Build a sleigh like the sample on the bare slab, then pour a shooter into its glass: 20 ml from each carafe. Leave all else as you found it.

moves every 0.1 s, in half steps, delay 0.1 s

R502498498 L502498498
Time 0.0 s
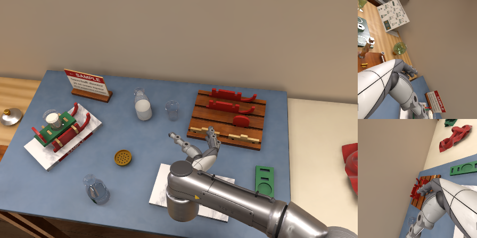C556 R501697368465517592588540526104t509490633i525612635m507613635r489613631e563656273 L330685364574517566567465434104t509510633i525388635m506387635r489387631e277735270

L502496498
R502492498e498492502 L502492498e500494502
R502486498e498482502 L500484498e500488500
R502478498e498474500 L500478498e500480500
R502472498e498470500 L502472498e500474500
R502466498e498464502 L502466498e500468500
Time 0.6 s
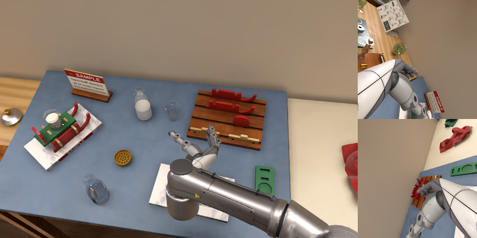C556 R501695368465517592588540526104t509490633i525612635m507613635r489613631e563654273 L330683364574517566567465434104t509510633i525388635m506387635r489387631e277732270

R502458498e498456502 L502458498e500460500
R502454498e498452500 L502452498e500456502
R502448496e500454498 L502446498e500450504
R502442498e502456498 L502442498e498446504
R502444498e500454500 L502446498e498448502
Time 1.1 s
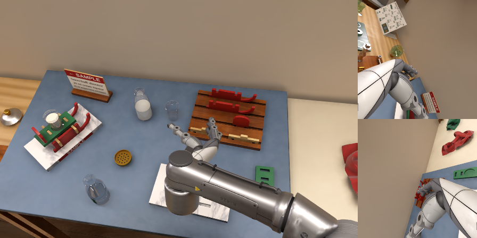C556 R501684368465517592588540526104t509490633i525612635m507613635r489613631e563644273 L330672364574517566567465434104t509510633i525388635m506387635r489387631e277721270

R502450498e498452500 L502450496e500452500
R500456498e498452502 L500454498e500456500
R500456498e498454502 L500454498e500458500
R502454498e498456500 L502454498e500458502
R502456498e498456500 L502456498e500460502
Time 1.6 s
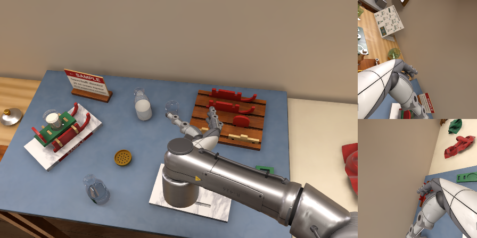C556 R501671368465517592588540526104t509490633i525612635m507613635r489613631e563632273 L330659364574517566567465434104t509510633i525388635m506387635r489387631e277708270

R502456498e498456500 L502456498e500458500
R502458498e498456500 L502458498e500460500
R502458498e498456500 L502458498e500460500
R502460496e498456502 L502458496e500462502
R502458496e498456502 L502458496e500460500
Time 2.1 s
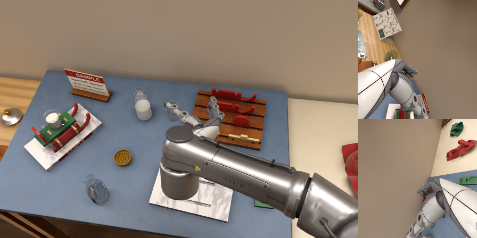C556 R501660368465517592588540526104t509490633i525612635m507613635r489613631e563621273 L330648364574517566567465434104t509510633i525388635m506387635r489387631e277697270

R502458498e498456502 L502458498e500460500
R502458498e498456502 L502456498e500460502
R502454498e498456500 L500452498e500456502
R502456498e498454500 L500456498e500458500
R502456498e498454500 L502456498e500458500
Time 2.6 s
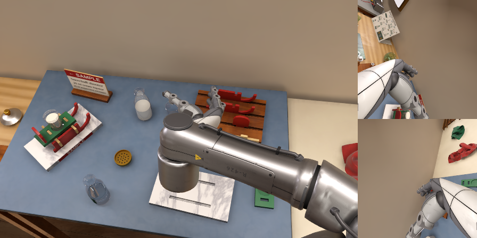C556 R501649368465517592588540526104t509490633i525612635m507613635r489613631e564610273 L330637364574517566567465434104t509510633i525388635m506387635r489387631e277686270

R502456498e498454502 L502456498e500458502
R502456498e498454502 L502456498e500458502
R502458496e498454502 L502458498e500460500
R502456496e498454500 L502454496e500456502
R502454498e498454500 L502454496e500458502
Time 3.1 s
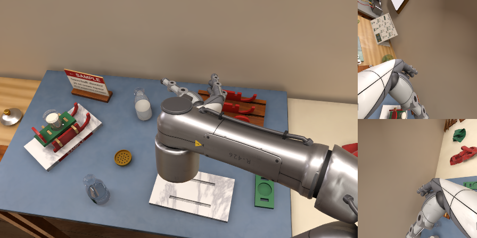C556 R501639368465517592588540526104t509490633i525612635m507613635r489613631e564599273 L330627364574517566567465434104t509510633i525388635m506387635r489387631e277675270

R502454498e498456500 L502454496e500456502
R502456498e498456500 L502456498e500458502
R502460498e498456502 L502458498e500460502
R502458498e498456502 L502458498e500460502
R502456496e498456500 L502456498e500458500
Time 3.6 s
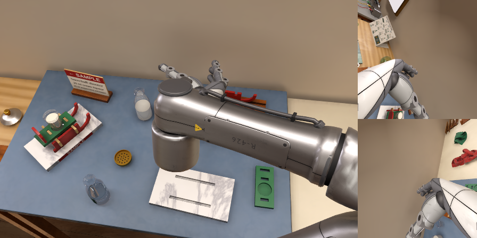C556 R501627368465517592588540526104t509490633i525612635m507613635r489613631e564588273 L330615364574517566567465434104t509510633i525388635m506387635r489387631e277664270

R502458496e498456500 L502458498e500460500
R502460496e498456502 L502458496e500462500
R502458498e498454502 L502456496e500460502
R502454498e498454500 L502454498e500456502
R502456498e498454500 L502456498e500458502
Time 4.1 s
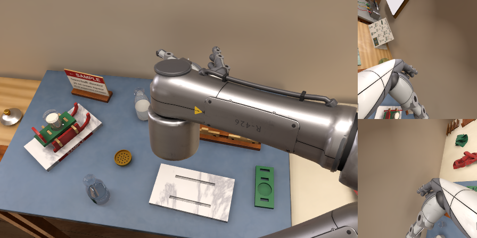C556 R501616368465517592588540526104t509490633i525612635m507613635r489613631e564577273 L330604364574517566567465434104t509510633i525388635m506387635r489387631e277654270

R502456498e498456500 L502456498e500458502
R502460498e498456502 L502458496e500460500
R504460496e498456502 L502458498e500460500
R504458496e498452502 L502458498e502460500
R502460498e494448503 L502462498e502464500
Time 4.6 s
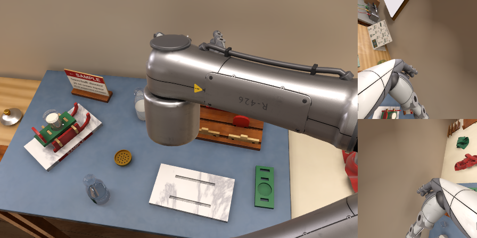C556 R501606368465517592588540526104t509490633i525612635m507613635r489613631e564567273 L330593364574517566567465434104t509510633i525388635m506387635r489387631e277643270

R502468498e492452505 L502468496e502470498
R502474498e496466502 L500474496e502476500
R502480496e498478502 L500480498e500482502
R502488496e498488502 L502486498
hold
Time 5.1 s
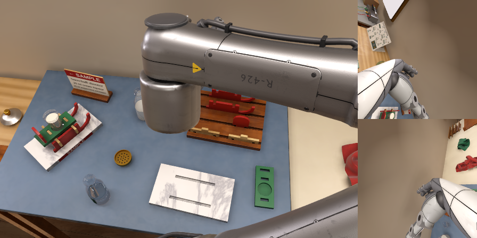C556 R501598368465517592588540526104t509490633i525612635m507613635r489613631e563557273 L330586364574517566567465434104t509510633i525388635m506387635r489387631e277635270

hold
hold
hold
R502500496500500502500
R497510494497498510500
R491528491490496523500e508512501
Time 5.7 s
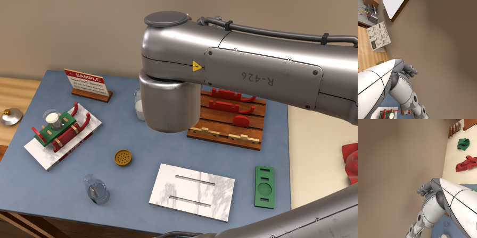C556 R501598368465517592587541526104t509490633i525612635m507613635r489613631e563557273 L330585364574517566567465434104t509510633i525388635m506387635r489387631e277635270

R483544486484496538500e512518499
R470558479475496555500e522528500
R455566470469496571500e531546505
R440564462464496588500e537558504
R425558453458498603500e541570504
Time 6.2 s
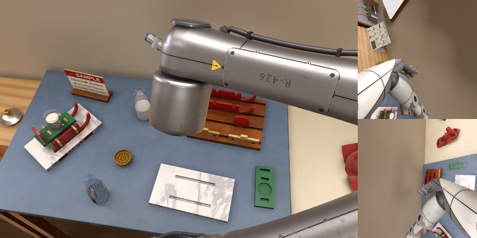C556 R492612363454515588558580516104t509490633i525612635m506613635r489613631e568563274 L330585364574517566567465434104t509510633i525388635m506387635r489387631e277635270

R410540446449502618500e541580506
R400516445442506630500
R399484454435512641500
R410454465426516648500
R430428483417520653500
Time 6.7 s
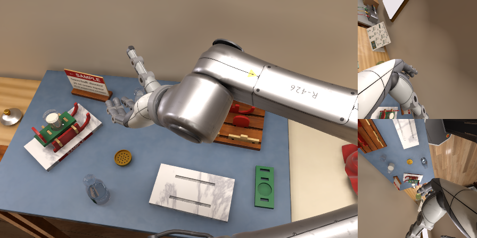C556 R470617352451503587463590476104t509490633i525612635m506613635r489613631e577582276 L330585364574517566567465434104t509510633i525388635m506387635r489387631e277635270

R459414508409522656500
R490416537403526654500
R518432563398528653500
R538464585396530645500e494638545
R552506599395530637500e479638550
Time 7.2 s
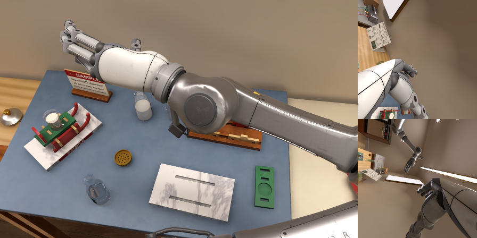C556 R463598359460524589421442480104t509490633i525612635m506613635r489613631e581609283 L330585364574517566567465434104t509510633i525388635m506387635r489387631e277635270

R553552607394532625500
R544590600395534613500
R528622582399534596500e460596546
R512640559403534580500e460578544
R498648538410532563500e458568542
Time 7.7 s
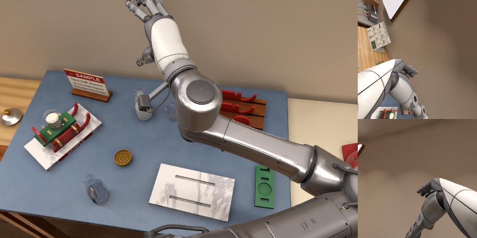C556 R473619383442550565510426566104t509490633i525612635m506613635r489613631e575638294 L330585364574517566567465434104t509510633i525388635m506387635r489387631e277634270

R486644517420530548500e460560540
R478630500431526535500e461548536
R479610488442522524500e467536531
R480586484453516515500e472528527
R486560485467510509500e480518520
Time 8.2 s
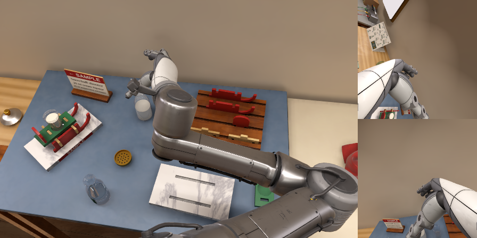C556 R468653385434562543546488588104t509490633i525612635m506613635r489613631e565653302 L330585364574517566567465434104t509510633i525388635m506387635r489387631e277634270

R493532489482506504500e489508513
R499512492e495500507
R500500496498500500500e497496506
Re498498504
hold
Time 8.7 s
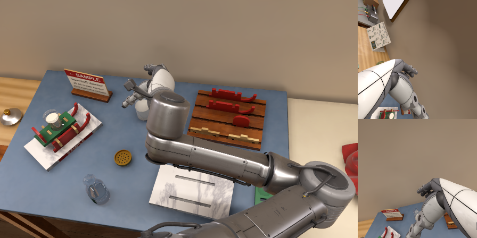C556 R466660383433564537549501587104t509490633i525612635m506613635r489613631e563656304 L330585364574517566567465434104t509510633i525388635m506387635r489387631e277634270

hold
hold
R504496498
R504496496
hold
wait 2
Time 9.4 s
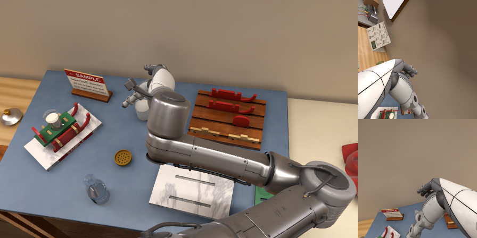C556 R466659383433564537549501587104t509490633i525612635m506613635r489613631e563655304 L330585364574517566567465434104t509510633i525388635m506387635r489387631e277635270

hold
Rr500491501
Rr499460495
Ri501500500r500434467
Rr500443446
Rr502471450
Rr501494473
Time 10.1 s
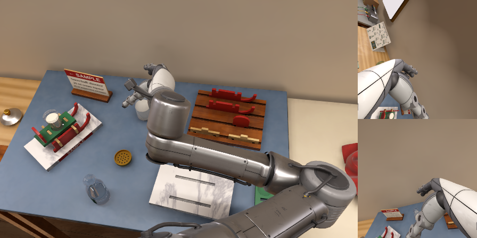C556 R466659383433564537549501587104t509490633i526612635m506613635r489544590e563655304 L330585364574517566567465434104t509510633i525388635m506387635r489387631e277635270

Rr501498491
Rr500500495
R512506503t501505501i500496501m500496500
R530518515500498500500t501509501i500493501m500493500
R551532529500494500500t502511500i500490500m500490500
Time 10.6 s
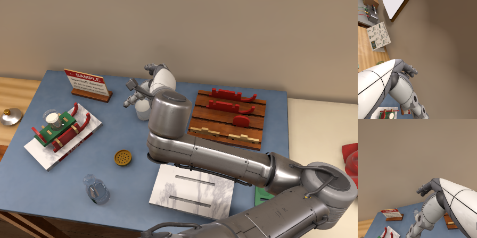C556 R467660384433564537549500587102t509493634i526610636m506611635r489543572e563655304 L330585364574517566567465434104t509510633i525388635m506387635r489387631e277635270

R568544540500492498500t502510500i500490500m500489500
R579552545502494498500t502509500i500491499m500489500
R583554548502494500500t502510500i500490500m500489500e525478463
R583556548500494500500t502511500i500490500m500489500
R581556548500492500500t502511500i500489500m500489500
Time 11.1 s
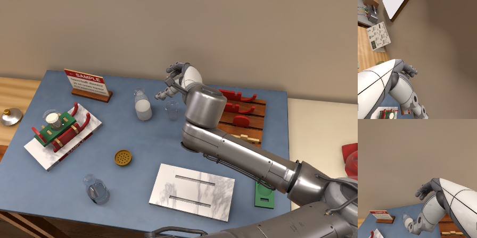C556 R485673395431565533543500590069t512509634i526594635m506594635r489543572e571651293 L330585364574517566567465434104t509510633i525388635m506387635r489387631e277635270

R579558549502492500500t502510500i500489500m500489500
R579560549502494500500t502509500i500489500m500489500
R577564545500494498500t501509500i500489500m500489500
R575566545500494498500t501509500i500495500m500495500
R573566545500494500500t500502500i500494500m500495500
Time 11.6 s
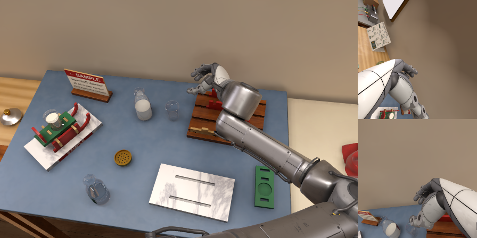C556 R505689408429565527536500593037t514523634i526577636m506577635r489543572e573647291 L330585364574517566567465434104t509510633i525388635m506387635r489387631e277635270

R573568543500494500500t500502500m500497500
R573568543500494498500t500501500i500498500m500498500
R571568543500496498500t501514497i499493498m500493498r500501498
R571568543502496498500t500501500i500499500m500499500r500500499
R573568543502496498500t500504499i500497499m500497499e456478589
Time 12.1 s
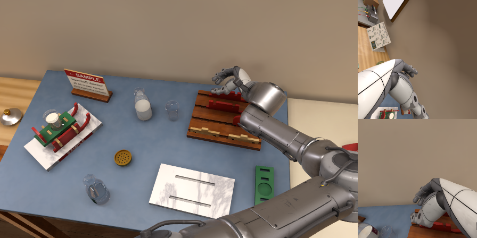C556 R523707420427565523530500595022t516532633i525570635m506571635r489544571e570640303 L330585364574517566567465434104t509510633i525388635m506387635r489387631e277634270

R573568543500494498500t499495502i500503501m500503501r500500501e441502590
R568568540498494496500e428536581
R553564531500496496500e422558566
R532556517500498498500t500499500
R513540505
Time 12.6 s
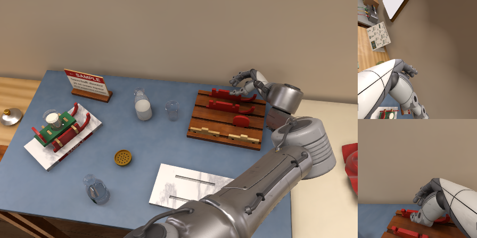C556 R540724430427565519525499597028t515529635i525572636m506573635r489544571e555643323 L330585364574517566567465434104t509510633i525388635m506387635r489387631e277634270

hold
hold
hold
hold
R500500496
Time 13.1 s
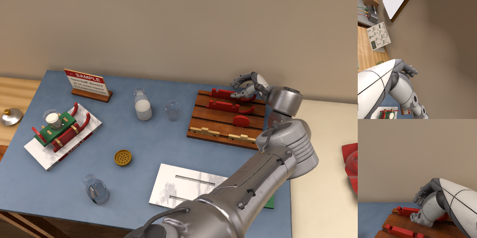C556 R541728431427566519525500597028t515528634i525572636m506573635r489544571e549650326 L330585364574517566567465434104t509510633i525388635m506387635r489387631e277634270

hold
R497500494
hold
hold
hold
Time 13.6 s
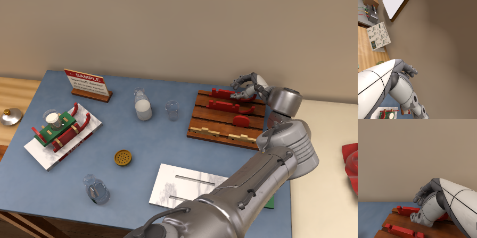C556 R540729430427566519525500597028t515528634i525572636m506573635r489544571e549650326 L330585364574517566567465434104t509510633i525388635m506387635r489387631e277635270

hold
R498482496
R498468498
R492470505
R485486510500498500500
R487506507
